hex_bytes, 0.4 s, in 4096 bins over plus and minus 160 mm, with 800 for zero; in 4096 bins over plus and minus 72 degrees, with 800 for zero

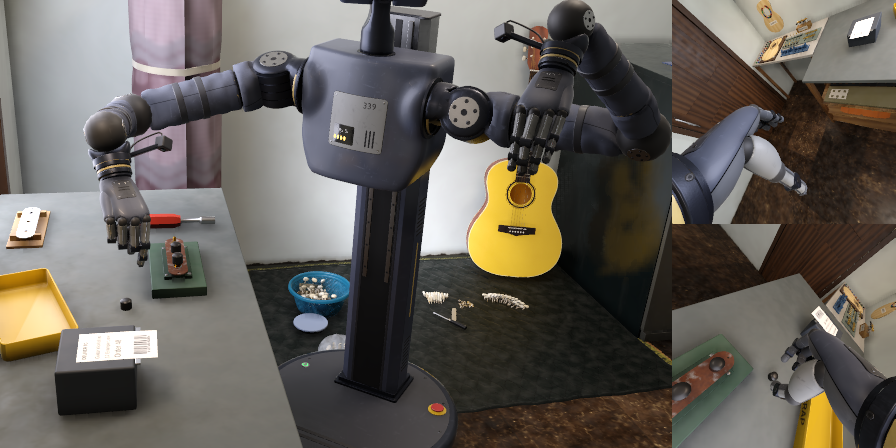R -317 644 1295, -1 100 0, 51 1 -86, 20, tips 15 23 124, 15 72 125, 6 43 74, -10 41 66, -21 39 59. L 325 394 1217, 0 100 0, 45 0 89, 96, tips 15 12 123, 21 -106 124, 4 -106 125, -13 -107 122, -28 -104 102. Camera 740, 2 40 92, 100 -6 0

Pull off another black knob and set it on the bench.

A8F5F97C97FB805BFCC998008008008008008008008008008008008008008008007FF801800800800800000800800800800800800800800800800800800800800800
